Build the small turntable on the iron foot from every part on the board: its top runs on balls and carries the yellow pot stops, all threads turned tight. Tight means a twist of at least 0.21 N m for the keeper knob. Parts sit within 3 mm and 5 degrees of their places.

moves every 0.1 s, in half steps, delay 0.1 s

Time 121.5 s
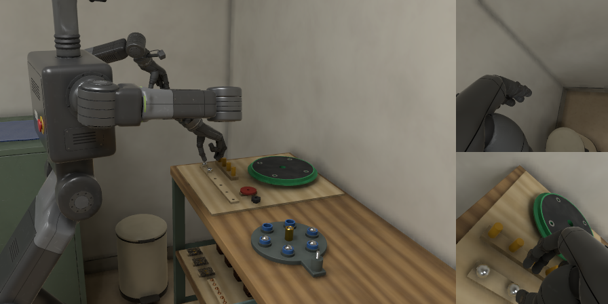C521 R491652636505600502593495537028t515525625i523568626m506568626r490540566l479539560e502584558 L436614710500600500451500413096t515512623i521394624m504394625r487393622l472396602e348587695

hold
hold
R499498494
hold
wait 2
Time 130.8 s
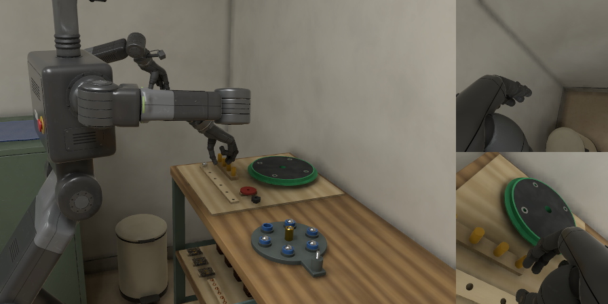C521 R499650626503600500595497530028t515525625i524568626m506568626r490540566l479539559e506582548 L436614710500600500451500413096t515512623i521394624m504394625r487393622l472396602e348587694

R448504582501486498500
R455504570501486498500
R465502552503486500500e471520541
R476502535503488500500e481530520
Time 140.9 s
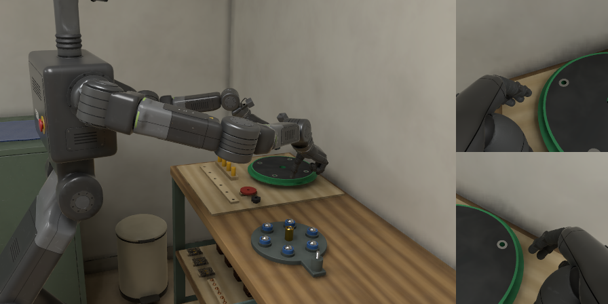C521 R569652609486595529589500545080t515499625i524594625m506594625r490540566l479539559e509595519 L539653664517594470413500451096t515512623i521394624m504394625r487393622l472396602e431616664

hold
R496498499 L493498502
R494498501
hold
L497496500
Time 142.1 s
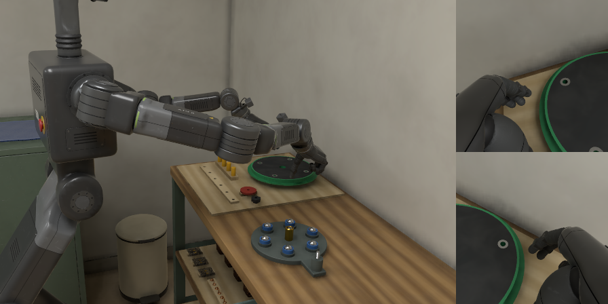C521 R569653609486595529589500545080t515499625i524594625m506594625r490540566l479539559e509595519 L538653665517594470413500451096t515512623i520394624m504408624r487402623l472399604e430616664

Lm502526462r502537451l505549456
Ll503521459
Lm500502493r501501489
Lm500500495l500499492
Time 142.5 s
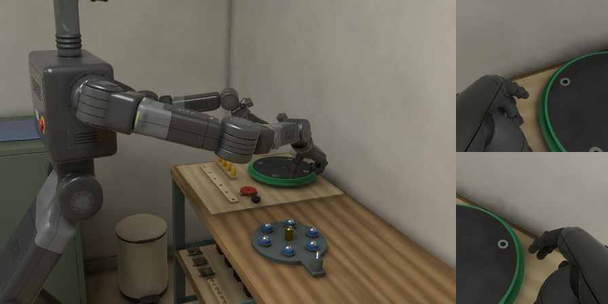C521 R569652609486595529589500545080t515499625i524594625m506594625r490540566l479539559e509595519 L538652665517594470413500450072t515512623i515395624m506456579r489460573l479462568e430616664

Lr500500498
Rt500499500i499501500m500499500 Lr500500498l500499497
Rt500497500i497504500m499484496 Lr500500498
Rt500493499i494508499m498464482 Lr500500498
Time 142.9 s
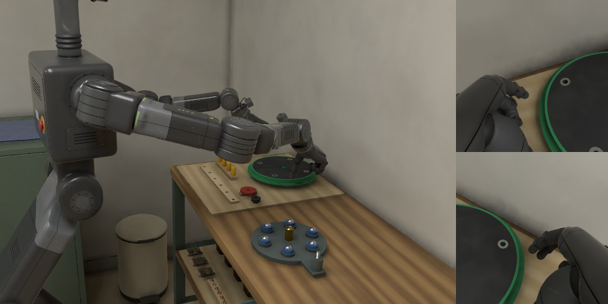C521 R569652609486595529589500545080t515499625i524595625m506594625r490540566l479539559e509595519 L538653665517594470413500451072t515512623i515395624m506456575r490460569l478461561e430616664

Rt500491499i493509499m500455460
Rt501492499i495507499m501469456
Rt500495499i497503499m502487470 Lr500499499
hold
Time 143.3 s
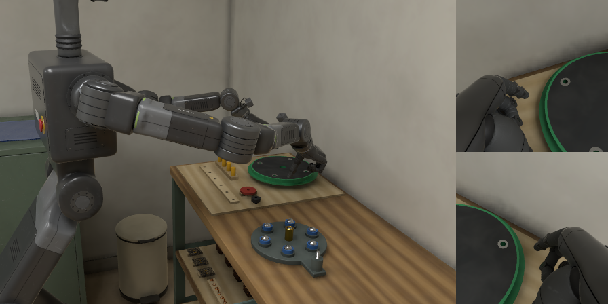C521 R569652609486595529589500545071t515490624i516605624m506546587r490540566l479539559e509595519 L538653665517594470413500451072t515512623i515395624m506456575r490460567l479461560e430616664

Rm500499496
hold
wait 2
L497500500
R496506499 L496508499
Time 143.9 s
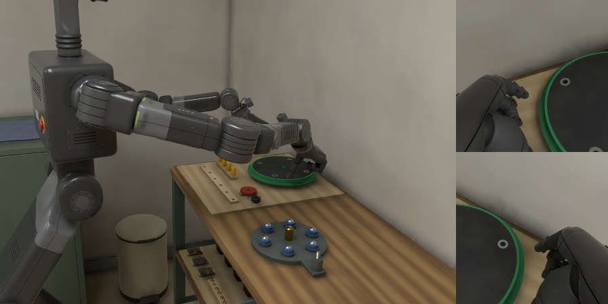C521 R569652609486595529589500545070t515488623i515603625m506543574r490540566l479539559e509595519 L539653665517594470413500451072t515512623i515395624m506456575r490460566l479461560e430616664

R497518497 L497518497
R495528496 L497526497
R495532496 L496530499
R496534499 L496532499
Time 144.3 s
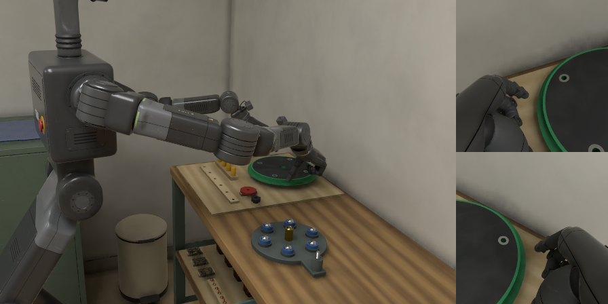C521 R568656609486595529589500545070t515488623i515603625m506543574r490540566l479539559e509596519 L538656664517594470413500451072t515512623i515395624m506456575r490460566l479461560e430617663

R497530500 L496528499
R497526500 L496524499
R496518502 L498518499
R491508511 L503510490
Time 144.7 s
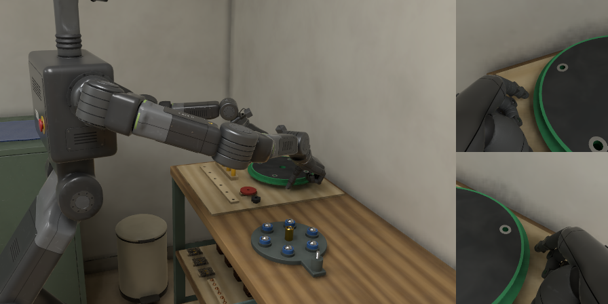C521 R568663608486595529589500545070t515488623i515603625m506543574r490540566l479539559e508600521 L538662664517594470413500451072t515512623i515395624m506456575r490460566l479461560e429619662

R486502520t500502501i500497501 L508502481t500497501i500505502
R485498521t500504501 L512496476t500495502
R486498520t500505501 L509496479
R486496520t501502501 L509496479t501499500i501503501m500500499r500500499l500500499
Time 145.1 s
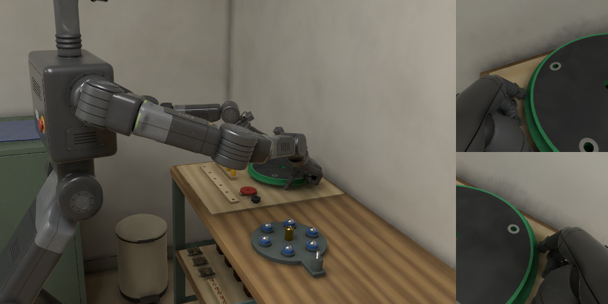C521 R567664611486595529589500545069t514489623i514601625m506543574r490540566l479539559e507600523 L540664662517594470413500450069t514511623i514397625m506456575r490460566l479461560e431620660

R485496524m500500499r500500499l500500499 L509496476t502499501i502504502
Lm500500498r500500498
Rm500500499 Lt505497502l501500499
R486498517502496501500 L505498481
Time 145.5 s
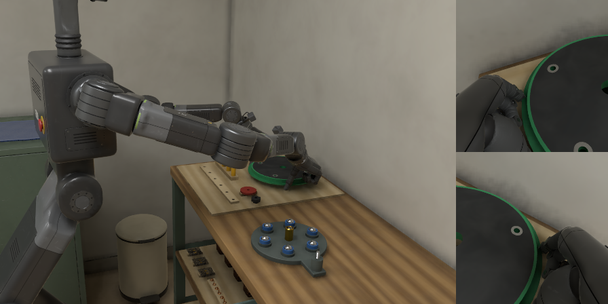C521 R566664612486595528590500544070t509488623i511602624m506544573r490540565l478539559e507600524 L541664661517594471414500449070t509512623i510397624m506456573r490460565l478461559e432619659

hold
hold
hold
R486488517 L503490481
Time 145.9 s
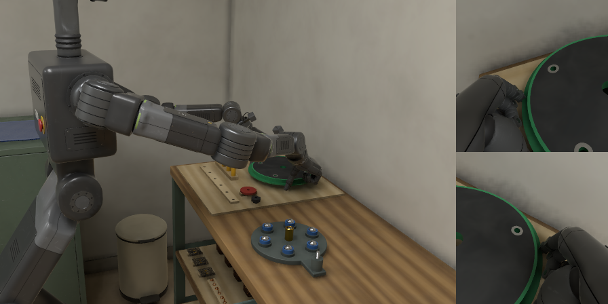C521 R567664612486595528590500544070t509489623i510603624m506544573r490540565l478539558e507600524 L541664661517594471414500449069t509511623i510398624m506456572r490460564l479461558e432619659

R486480517 L503480481
R486466517 L503466481
R484452516 L504452480
R483440512 L502440476
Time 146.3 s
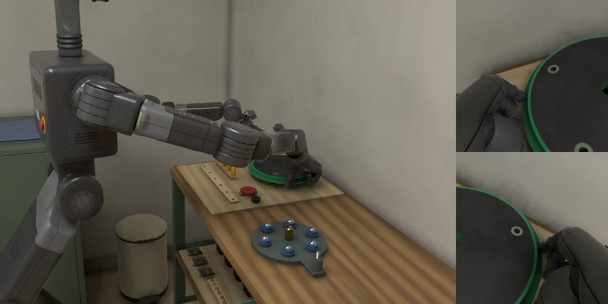C521 R567661612486595528590501544069t509489623i510603624m506544573r490540565l478539558e508599524 L541661661516594471414499449069t509511623i510398624m506456572r490460564l479461558e432619659

R477438502 L497438466
R471448481 L491448445
R464466459 L483466423e493508499
R459482440 L475482404
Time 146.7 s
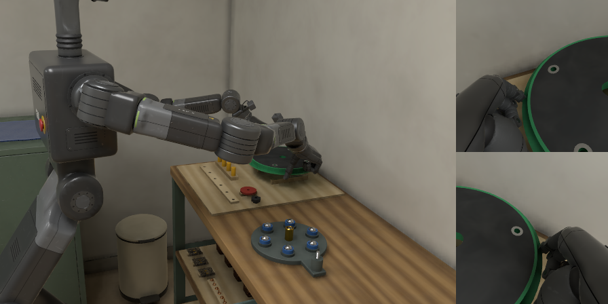C521 R565653608486595528590500544069t508489623i510603624m506544573r490540565l478539558e509595517 L539652656517594471414499449069t509511623i510398624m506456572r490460564l479461558e431618661

R454488430 L470488395
R452490426 L468490391
R450490425 L467490389
R452490426 L468490391
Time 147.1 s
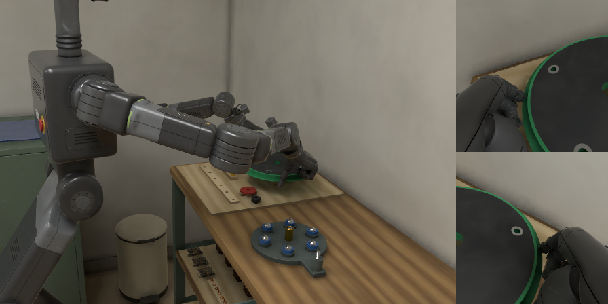C521 R558652591486595528590500543069t508489623i510603624m506544573r490540565l478539558e507593499 L533652639517594471414500449069t508511623i510398624m506456572r490460564l479461558e428623660

R452492426e473482423 L468492391
R453492428 L467492392
R452492426 L467492392
R454492433 L469490399
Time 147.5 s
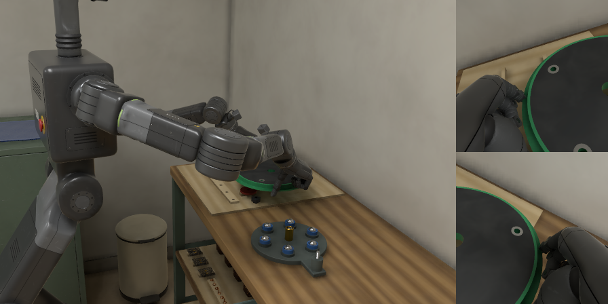C521 R551652573486595528590500543069t508489623i510603624m506544573r490540565l478539558e500590482 L526652621517594471414500449069t508511623i510398624m506456572r490460564l479461558e426629654

R456492437 L470490402
R460492448 L473490413
R463492457 L477492421e513506469
R467492468 L481492432
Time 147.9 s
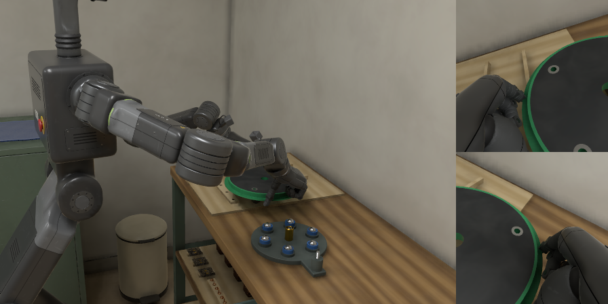C521 R545652557486595528590500543070t508489623i510603624m506544573r490540565l478539558e492587468 L520652605517594471414500449069t508511622i510398624m506456572r490460564l479461558e426633648

R471492476 L484492440
R473492485 L487490450
R477492494 L492490457
R482492503 L496490468
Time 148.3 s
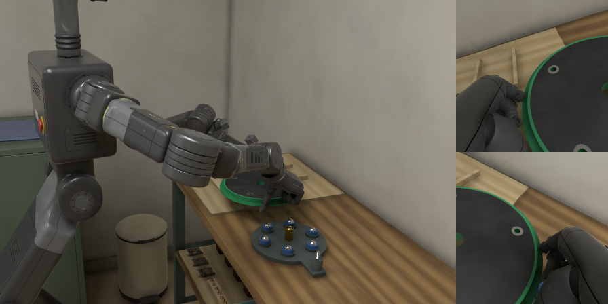C521 R542652549486595528590500543070t508489623i510603624m506544573r490540565l478539558e486584462 L517652597517594471414500449069t508511622i510398624m506456572r490460564l479461558e427634644

hold
hold
hold
B500497500
B499490500
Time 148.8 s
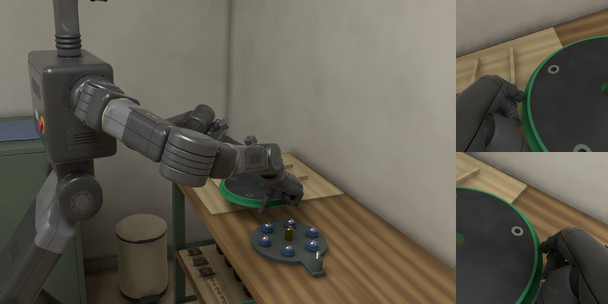C521 R541652548486595528590501543070t508489623i510603624m506544573r490540565l478539558e485584460 L516652596517594471414499449069t508511622i510398624m506456572r490460564l479461558e427634643

B497479500
B495468500
B494458500
B493451500
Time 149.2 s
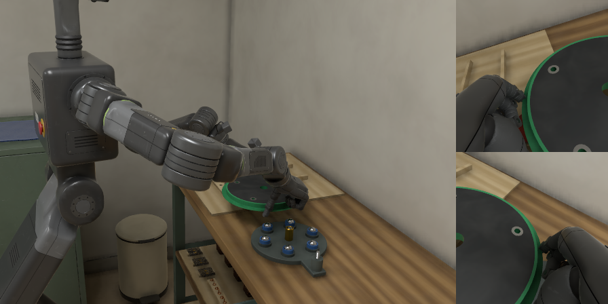C521 R545651539486595528590501543070t508489623i510603624m506544573r490540565l478539558e487584453 L520652587517594471414499448069t508511622i510398624m506456572r490460564l479461558e430634636

B492448500
B492446501
B492448501
B493453500
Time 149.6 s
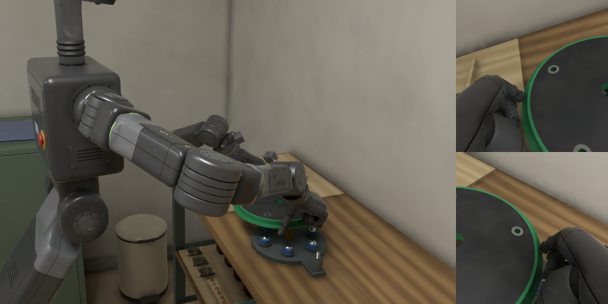C521 R553652517486595528590501543070t508489623i510603624m506544573r490540565l478539558e495584432 L528652565517594471414499448069t508511622i510398624m506456572r490460564l479461558e438634615

B494459500
B495467500
B497477500
B498489500
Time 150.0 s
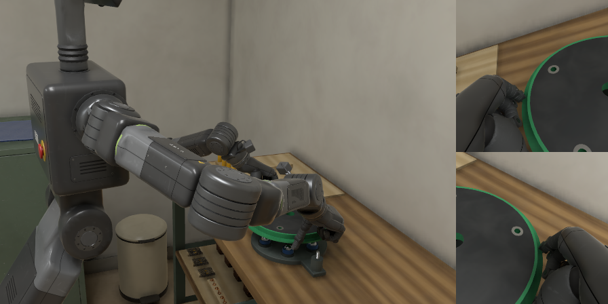C521 R559652502486595528590501543070t508489623i510603624m506544573r490540565l478539558e502584416 L534652550517594471414499448069t508511622i510398624m506456572r490460564l479461558e444634598

hold
hold
hold
hold
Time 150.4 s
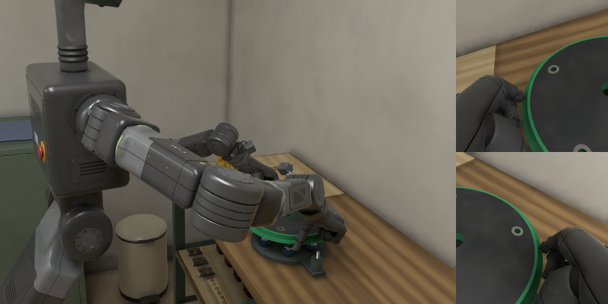C521 R559651502486595528590501543070t508489623i510603624m506544573r490540565l478539558e503584413 L533652550517594471414499448069t508511622i510398624m506456572r490460564l479461558e444634596

hold
hold
hold
hold
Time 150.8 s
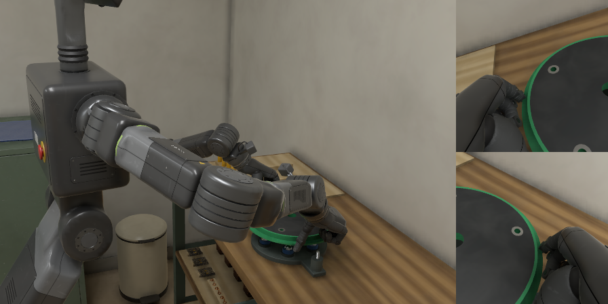C521 R559652500486595528590501543070t508489623i510603624m506544573r490540565l478539558e502584413 L534652548517594471414499448069t508511622i510398624m506456572r490460564l479461558e445634596

R484498523 L499498489
R484508523503496500500 L497506487500506497500
R483516520 L499512486
R483518520 L499514486
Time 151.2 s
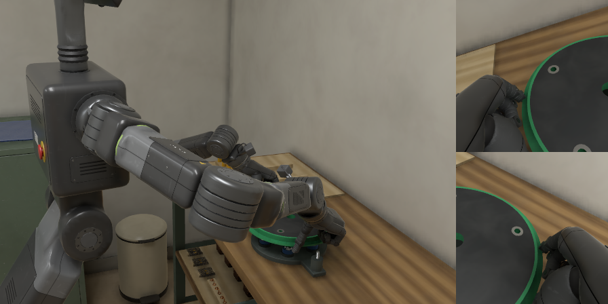C521 R559654501486595528590501543070t508489623i510604624m506544573r490540565l478539558e503584413 L533653549517594472414500449069t508511622i510398624m506456572r490460564l479461558e444635596

R486518520 L499516486
R486518520 L500518484
R486514520 L500514484
R488510518 L500508484
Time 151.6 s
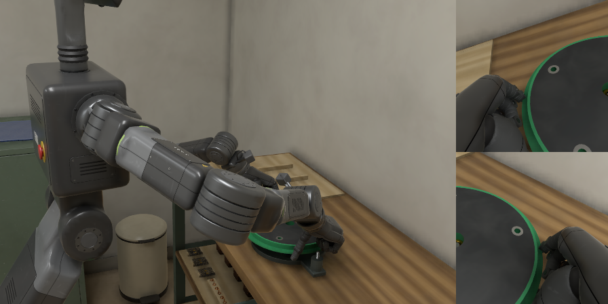C521 R558659501486595528590501543070t508489623i510604624m506544573r490540565l478539558e503586414 L533659549517594472414500449069t507511622i510398624m506456572r490460564l479461558e442637596

hold
L501494483
hold
hold
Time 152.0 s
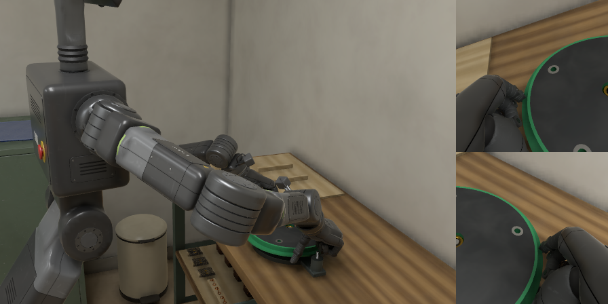C521 R558660501486595528590501543070t508489623i510604624m506544573r490540565l478539558e504586415 L533660549517594472414500449069t508511622i510398624m506456572r490460564l479461558e441637595

hold
R491494514 L500492487
R494494508 L499492492
R495494503 L497492497
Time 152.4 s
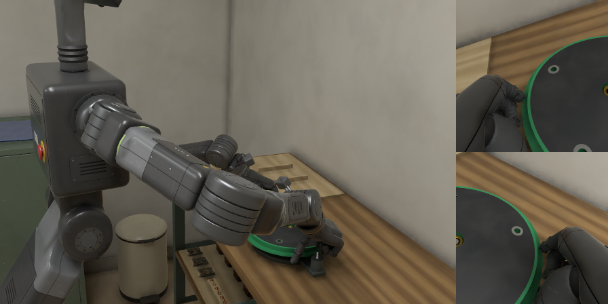C521 R558660501486595529590501543070t509489623i510604624m506544573r490540565l478539558e504586415 L533660549517594472414500449069t508511622i511398624m506456572r490460564l479461558e441637595

R497492500m500500499r500501499 L494492501
R498492499501498498500t505501501i504499501 L493492505498504499500t506498502i504501501
R501494496t504500500i504501500m500500501r500500501l500500501 L492492509t504500501i503497500m500500501r500500501l500500501
R502494491t503499500i503503499m500500502 L491494514t503501500i502495499m500500502r500500502
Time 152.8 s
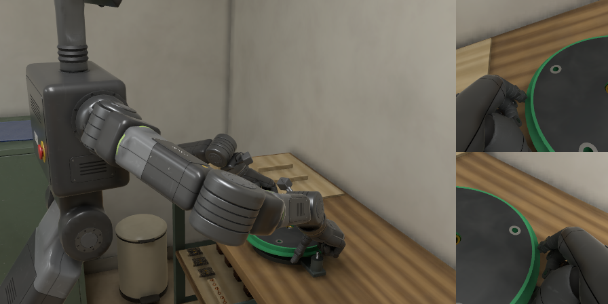C521 R559660500486595529590500544070t513489623i513603624m506544572r490541564l478539558e503586414 L533660551517594471413500450068t512511623i513400625m506456572r490460564l479461558e440637597

R504494485 L489494517i501494498
R507484482i501505498 L488488521t501502500i501496499
R508472481i500505499 L486474523
R508452481 L488454521
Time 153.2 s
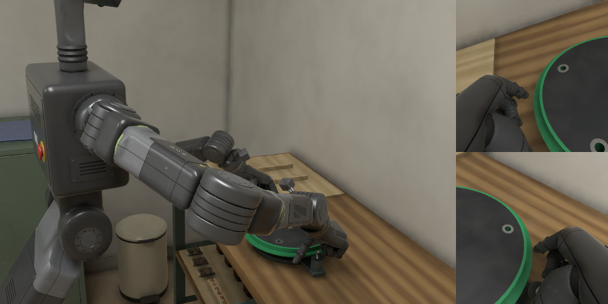C521 R560658497486595529590500544070t515488623i516602625m506544574r490540566l478539559e502585413 L531658554517594470413500451072t515512623i515394624m506456574r490460566l479461559e439637599

R507440482 L489438517e515480520
R505436488 L491436514
R502446491 L493446512
R501466496 L495468506
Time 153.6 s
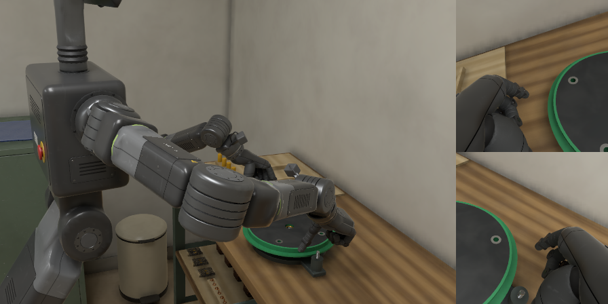C521 R562647494486595529590500544072t515488623i516606623m506544574r490540566l478539559e499582410 L529647557517594470413500451072t515512623i516394624m506456574r490460566l479461559e441634603

L497486503
R497496503
hold
hold
hold
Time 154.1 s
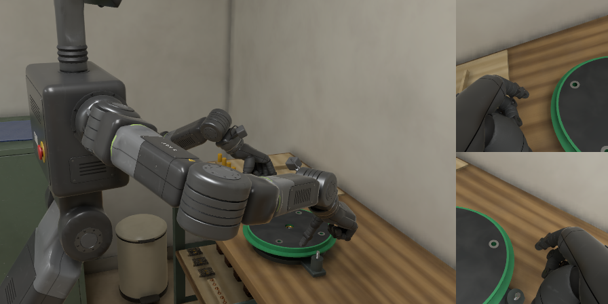C521 R562645493486595529590500544072t515488623i516606623m506544574r490540566l478539559e498581409 L529644557517594470413500451072t515512623i516394624m506456574r490460566l479461559e442633604

hold
R499498502
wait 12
Rm500500501
Ri502500501m499501512
Ri505500501m499514534
Ri507499501m499544547
Rm501557536
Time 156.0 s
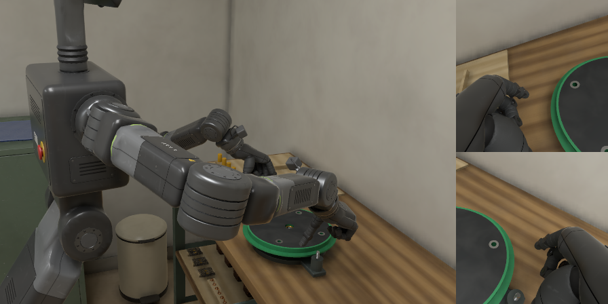C521 R562645493486595529590500544073t515488623i518606624m505545590r490540566l478539559e499581409 L529644557517594470413500451072t515512623i516394624m506456574r490460566l479461559e442633604

Ri503500500m501545515
Rm501524501
hold
hold
